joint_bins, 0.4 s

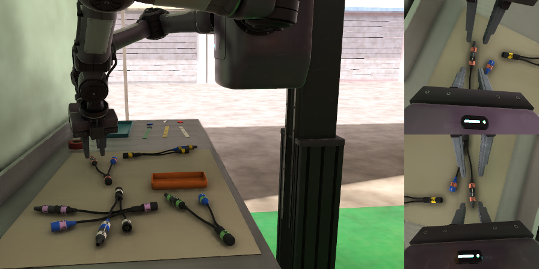R joints 91 48 -109 94 -58 20 29, 481 -159 869, -10 41 -91, 95 32 4, 29. L joints 96 17 -118 99 -37 0 -80, 461 -74 869, 10 -43 -90, -95 -31 4, 29. Torso joints 729. Base. Camera 295 952 1136, -12 -97 -22, -99 12 0

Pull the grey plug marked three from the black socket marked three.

125 122 129 120 126 132 135 66 128 123 126 124 129 127 120 68 128 128 128 128
